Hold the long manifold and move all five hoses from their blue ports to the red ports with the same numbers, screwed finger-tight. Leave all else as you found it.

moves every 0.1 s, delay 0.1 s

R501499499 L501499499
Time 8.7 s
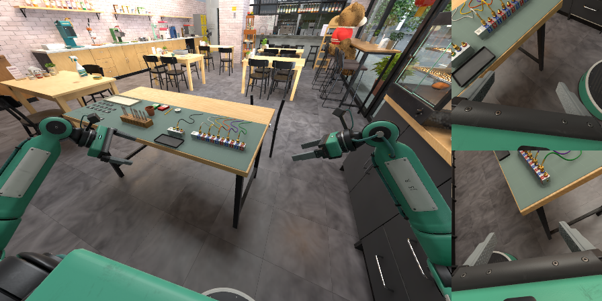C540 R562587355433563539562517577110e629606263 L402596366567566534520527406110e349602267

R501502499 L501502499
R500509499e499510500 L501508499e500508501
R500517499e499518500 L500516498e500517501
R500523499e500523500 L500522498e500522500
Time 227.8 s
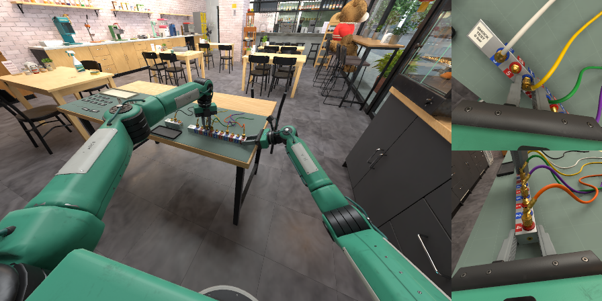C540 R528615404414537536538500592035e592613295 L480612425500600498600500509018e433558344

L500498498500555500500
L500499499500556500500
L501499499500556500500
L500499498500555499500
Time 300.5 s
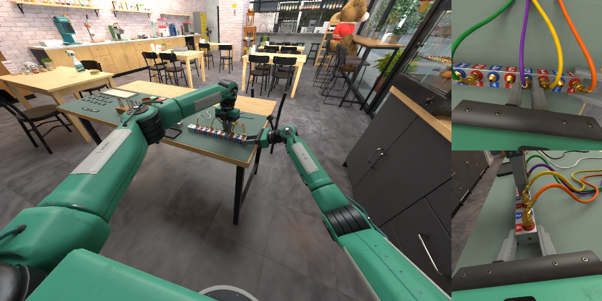C540 R522615406414537536539500592035e586613296 L501611415500600499596500472015e438560347

L500499499500444500500
L500499499500448501510e505498499
L500499499500468501503
L500499499500489500500
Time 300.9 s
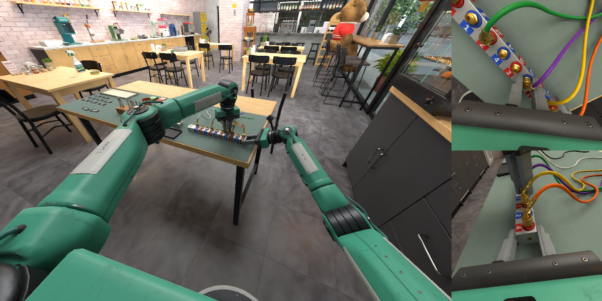C540 R527615404414537536538500592035e592612295 L507611413500600499592501540015e444558345

hold
L500499499500504500500
L500499498500523500500
L500499498501544500500
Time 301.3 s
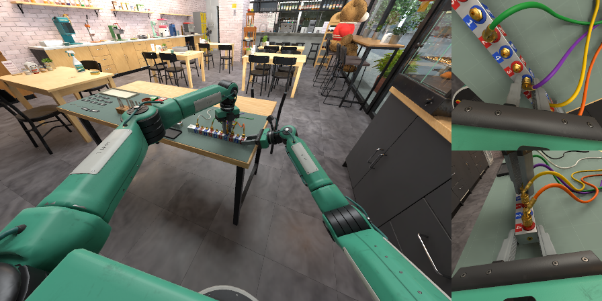C540 R527615404414537536538500592035e592613295 L507611413500600498596501528018e444559345

L500499499501554500500
L500498499500555500500
L500498498500555500500
L500499498500556500500
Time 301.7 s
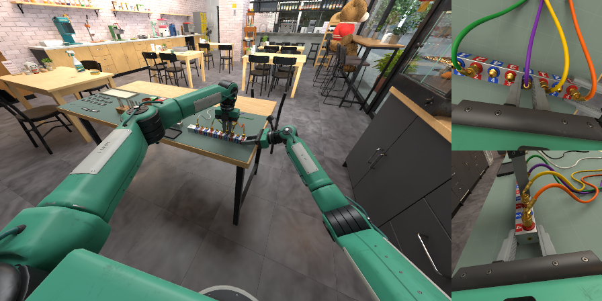C540 R527615404414537536538500592035e592613295 L507611413500600499586500449018e443559345

L500499499500556500500
L500499499500548500492
L500499499500509500500
L500499499500467500493
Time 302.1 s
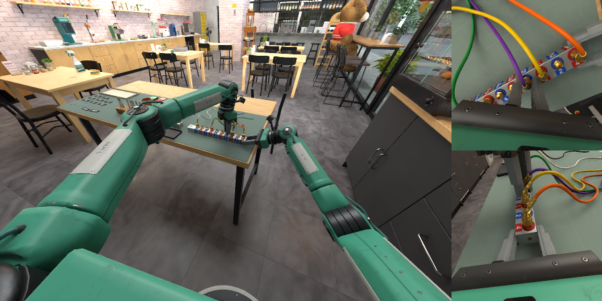C540 R527615404414537536538500592035e592613295 L507611413500600499547499411015e444559345

L500499499500448500500
L500499499500444500500
L500499499500445500500
L500499499500444500500
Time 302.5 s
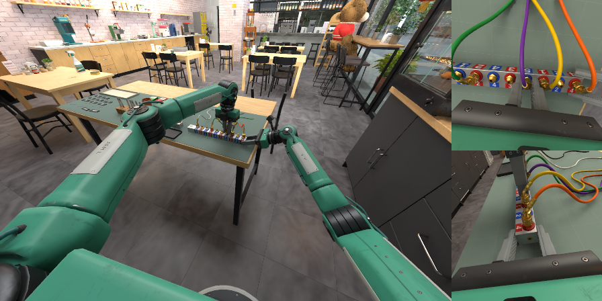C540 R527615404414537536538500592035e592613295 L507611413500600499596500472015e444559345

L500499499500444500500
L500499499500448500510
L500499499500467500503
hold
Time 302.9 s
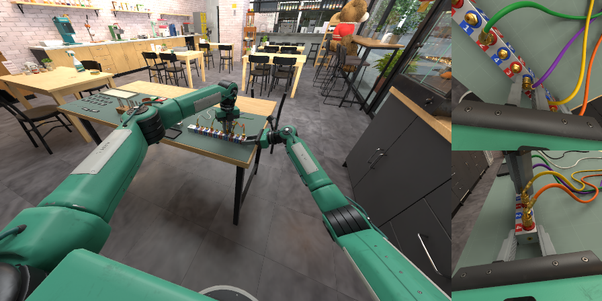C540 R527615404414537536538500592035e592613295 L507611414500600499592500540018e444559345

hold
hold
hold
hold
L500499498
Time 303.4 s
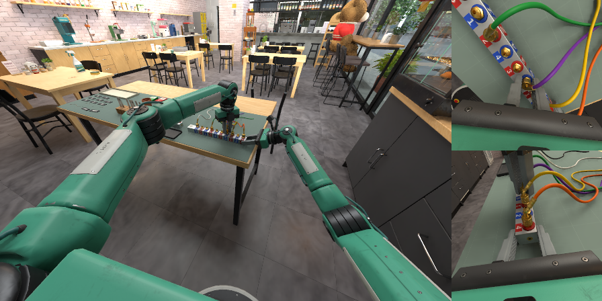C540 R527615404414537536538500592035e592613295 L507611414500600499591500541018e444559345

L500499498500504500500
L500499498500523500500
L500499498501544500500
L500499498501553500500
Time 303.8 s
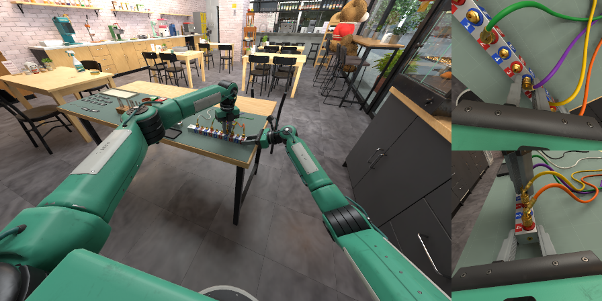C540 R527615404414537536538500592035e592613295 L507611413500600499598500518018e443559345

L500498499500555500500
L501498499500555500500
L500499498500556500500
L499499498500555500500
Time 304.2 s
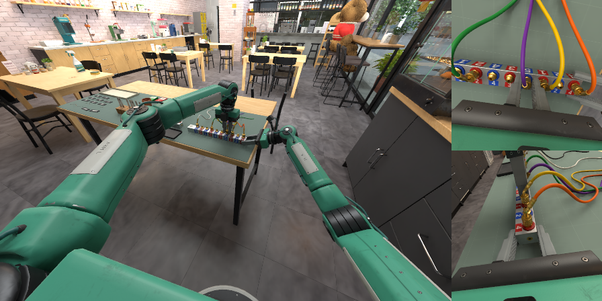C540 R527615404414537536538500592035e592613295 L507611413500600499580499440018e443559345

L500499499500547500492
L500499499500508500500
L501499498500468500500
L501499499501448500493
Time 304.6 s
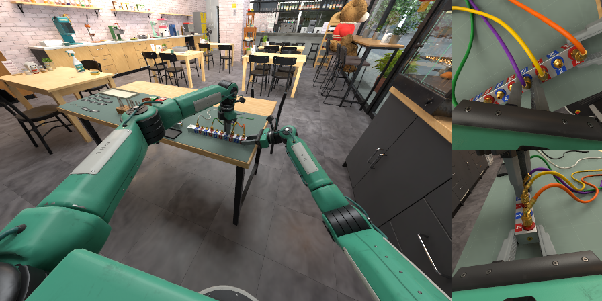C540 R528615404414537536538500592035e592613295 L507611413500600498554499416015e443559345

L501499499500444500500
L500499499500444500500
L500499499500445500500
L500499499500444500500
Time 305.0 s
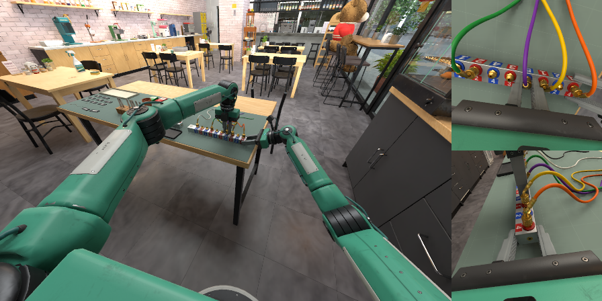C540 R528615404414537536538500592035e592613295 L507611413500600499599500483015e443559345

L500499499500448501510
L500499499500468500503
L500499499501489500500
hold
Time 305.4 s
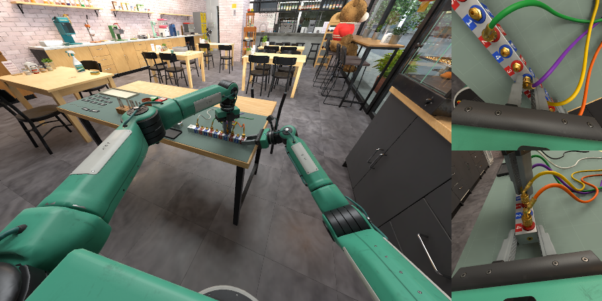C540 R527615404414537536538500592035e592613295 L507611413500600499591500541015e443559345

L500499499500504500500
L500499499500523500500
L500499498500544500500
L500499498500553500500
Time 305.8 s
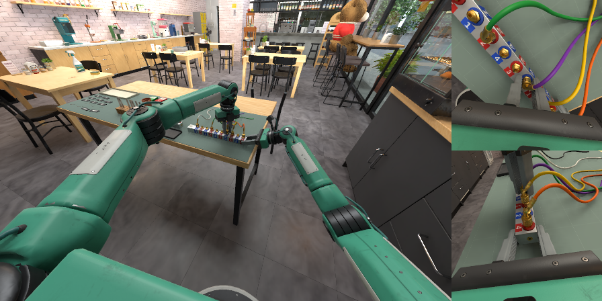C540 R527615404414537536538500592035e592613295 L507611413500600499598500519018e443559345

L500499499500555500500
L500498499500556500500
L500498499500556500500
L500499499501556500500
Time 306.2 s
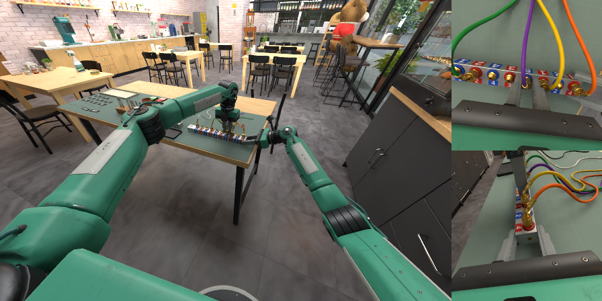C540 R527615404414537536538500592035e592613295 L507611413500600498581499441018e444559345

L500499498500549500492
L499499498500509500500
L500499498500467499500
L500499498500448500500
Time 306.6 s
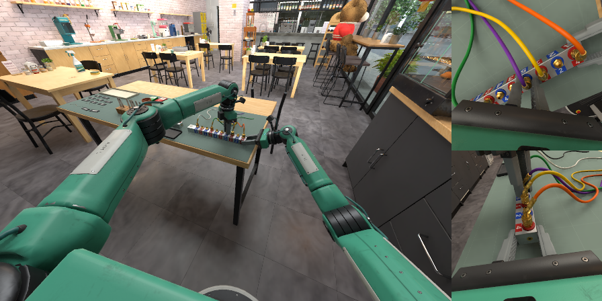C540 R527615404414537536538500592035e592613295 L507611413500600499554499416015e443559345

L500499499500444500493
L500499499500444500500
L500499499500445500500
L500499499500444500500
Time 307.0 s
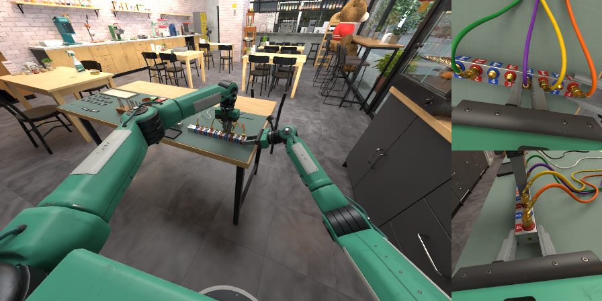C540 R527615404414537536538500592035e592613295 L507611413500600499598500483015e443560345

L500499499500448500510
L500499499500468500503
L500499499500489500500
L500499498
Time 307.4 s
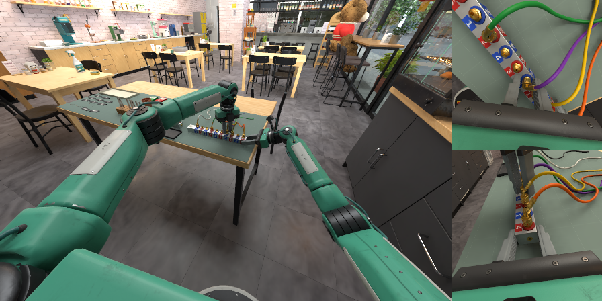C540 R527615404414537536538500592035e592613295 L507611413500600499591500542018e443560345

L500499498500504501500
L500499499500523500500
L500499499500544500500
L499499498500554500500
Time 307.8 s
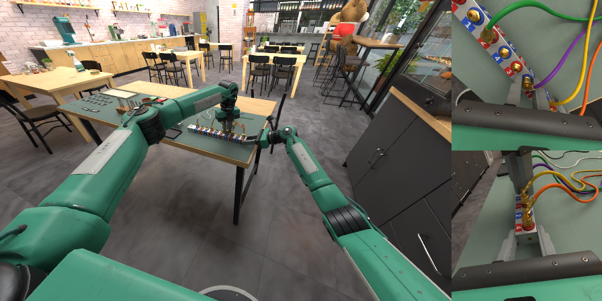C540 R527615404414537536538500592035e592613295 L507611413500600499598500519018e444560345

L500498498500555500500
L500498499500555500500
L500499499500556500500
L500499499500556499500
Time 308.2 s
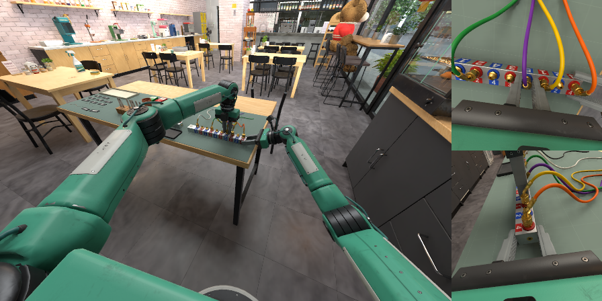C540 R527615404414537536538500592035e592613295 L507611413499600499580500440018e444559345

L500499499500548499492
L500499499500509500500
L500499498500468500500
L500499498501448500500
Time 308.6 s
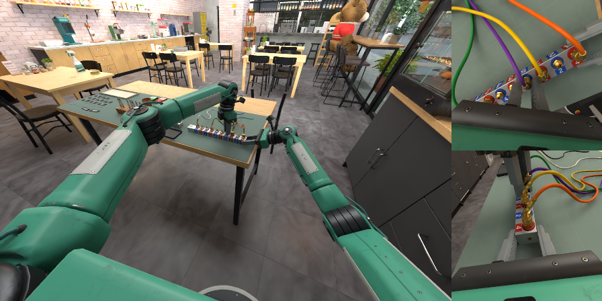C540 R527615404414537536538500592035e592613295 L507611413500600498554499416015e443560345

L500499498500444500493
L500499498500444500500
L500499499500444501500e506497499
L500499499500444500500
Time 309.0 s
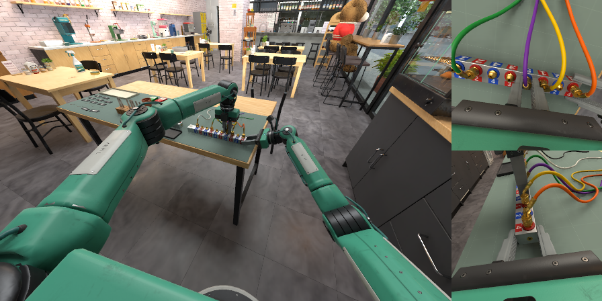C540 R527615404414537536538500592035e592613295 L507611413500600499599500483015e443559345

L500499499500449500510
L500499499500468500503
L500499498500488500500
L500499498
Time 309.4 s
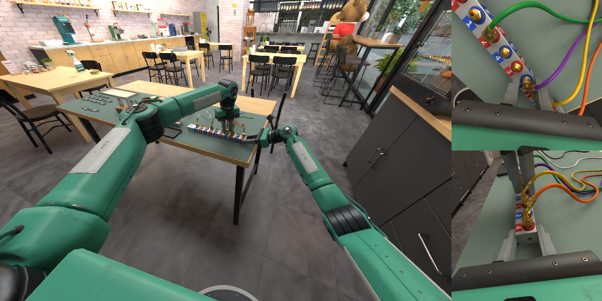C540 R522615406414537536539500592035e586613296 L501611415500600499591500541018e437558347

L500499499500504500500
L500499499500524500500
L500499498500544500500
L500499499500554500500
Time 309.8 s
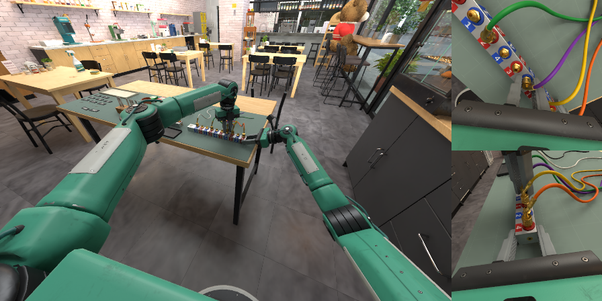C540 R522615406414537536539500592035e586613296 L501611415500600499598500519018e437558347

L500499499501555500500
L500499499501556500500
L499499499500556500500
L500499498500556500500
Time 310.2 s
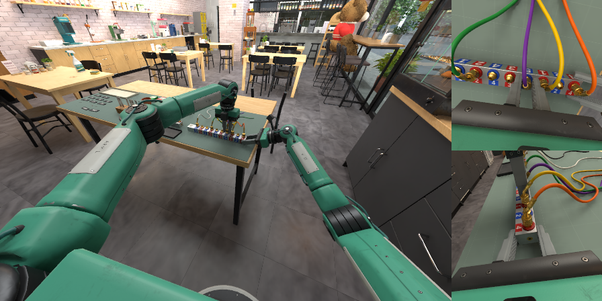C540 R522615406414537536539500592035e586613296 L501611415500600499580500440018e437558347

L501499498500548500492
L500498499500509500500
L501498498500467500493
L500499498500448500500
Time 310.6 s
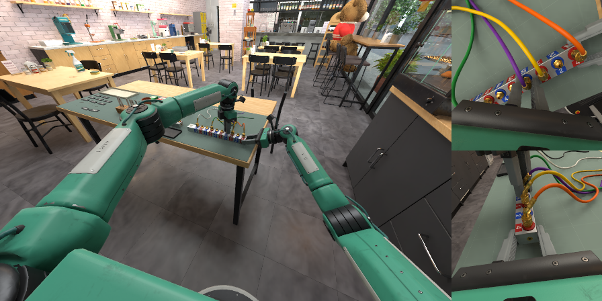C540 R522615406414537536539500592035e586613296 L501611415500600499554499416015e437559347

L500499499500445500500
L500499499500444500500
L500499499500445500500
L500499499500445500500
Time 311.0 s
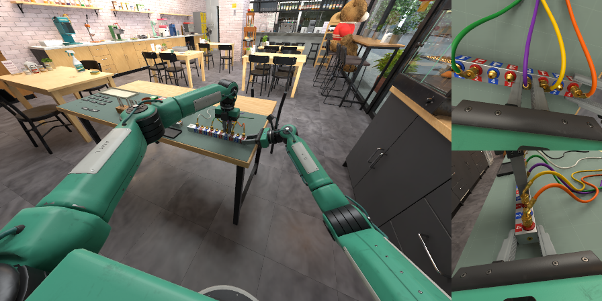C540 R522615406414537536539500592035e586613296 L501611415500600499599500483015e437559347

L500499499500448500510
L500499499500468500503
L500499499500489500500
hold
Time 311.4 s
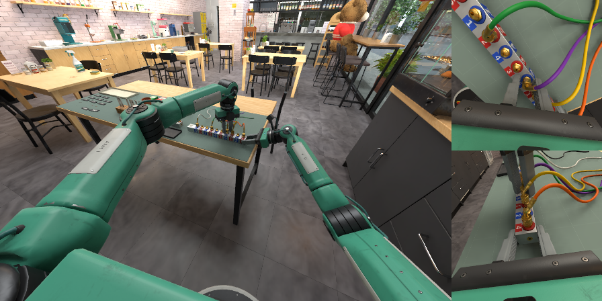C540 R522615406414537536539500592035e586613296 L501611415500600499591500541018e437559347

hold
hold
hold
L500499498500523500500
L500499498500546500500
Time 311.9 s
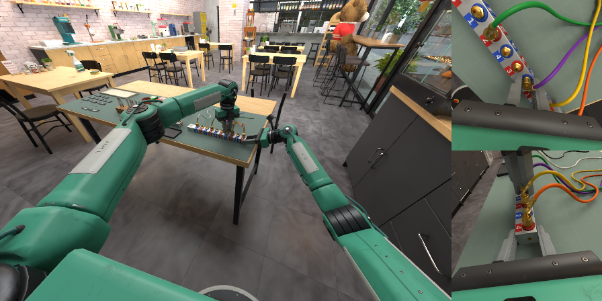C540 R522615406414537536539500592035e586613296 L501611415500600499596500529018e437559347

L500499499500555500500
L500498499500555500500
L500498499500556500500
L500499499501556500500
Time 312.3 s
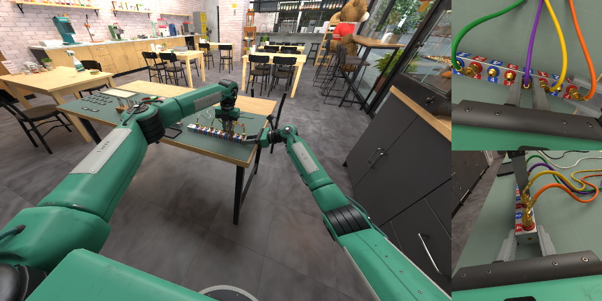C540 R522615406414537536539500592035e586613296 L502611415500600498586500449018e438559347

L500499498501556500500
L499499498500547500492
L500499499500509500500
L501499499500468500500
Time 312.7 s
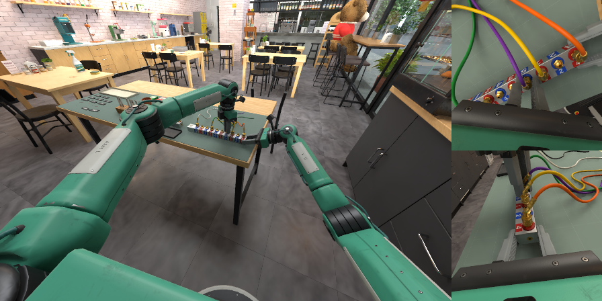C540 R522615406414537536539500592035e586613296 L501611415500600499547499412015e437559347

L501499499500448500500
L500499499500443500493
L500499499500443500500
L500499499500444500500
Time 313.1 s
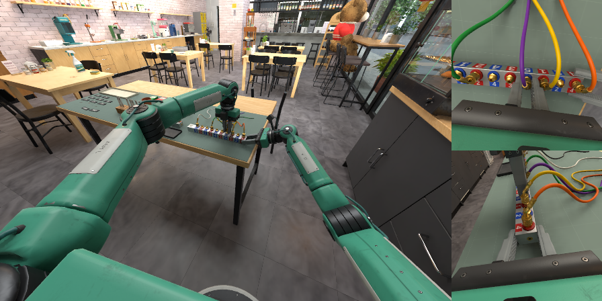C540 R522615406414537536539500592035e586613296 L501611415500600499596500472015e438559347

L500499499500444500500
L500499499501448500510
L500499499501468500503
L500499499500488500500
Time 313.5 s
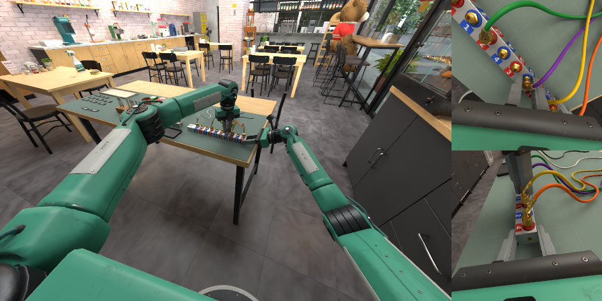C540 R522615406414537536539500592035e586613296 L501611415500600499592501540023e437559347

hold
L500499498500504500500
L500499499500524500500
L500499499500544500500
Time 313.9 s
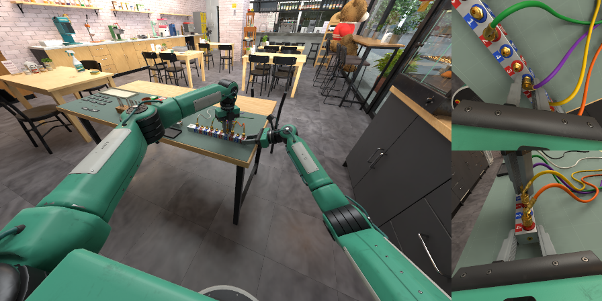C540 R522615406414537536539500592035e586613296 L501611415500600499596501528018e437559347

L500499498500553500500
L499499498500556500500
L500499499500555500500
L500499499500556500500
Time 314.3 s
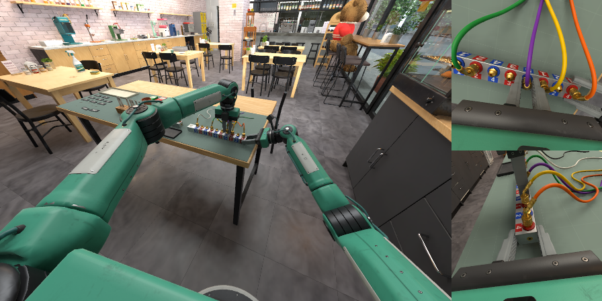C540 R522615406414537536539500592035e586613296 L501611415500600499586500449018e438559347

L500499499500555500500
L500498499500548500492
L500498499500509500500
L500499498500468500500
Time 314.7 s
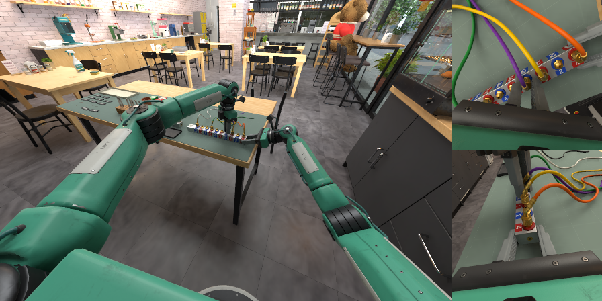C540 R522615406414537536539500592035e586613296 L501611415499600499547499412015e438559347

L500499498501448500500
L500499498501445500493
L500499498500444500500
L500499498500444500500
